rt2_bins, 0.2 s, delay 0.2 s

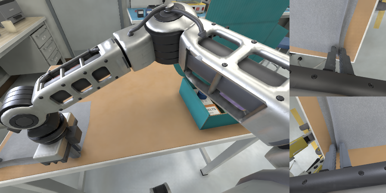R 310 133 13, 0 0 -100, 99 -15 0, 9. L 342 353 13, 0 0 -100, -99 15 0, 10. Base. Head -17 46. Camera 116 -24 392, 67 -21 -72, -30 -96 0

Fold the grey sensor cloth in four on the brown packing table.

0 128 128 130 128 128 128 245 128 128 131 128 127 130 244 128 128 128 128 128
